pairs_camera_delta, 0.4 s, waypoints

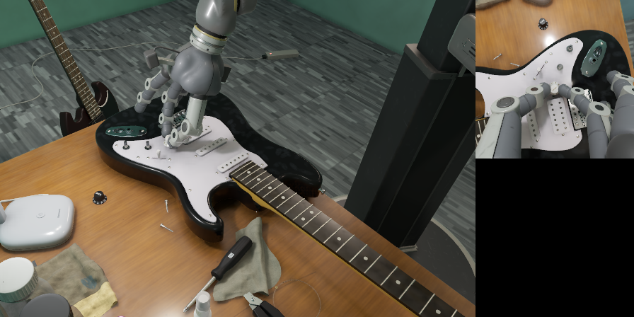R -125 -51 793, -40 80 45, -47 -60 65, 12, tips 0 -19 176, 30 95 176, 0 16 179, -30 95 175. Camera 1345, 8 -73 -68

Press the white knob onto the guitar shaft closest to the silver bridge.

position x=-4 y=-18 z=-3 grip=+12 thumb thumb_x=+0 thumb_y=-7 thumb_z=+0 index index_x=+0 index_y=+5 index_z=-2 middle middle_x=+0 middle_y=+7 middle_z=-1 ring ring_x=+0 ring_y=+4 ring_z=-2
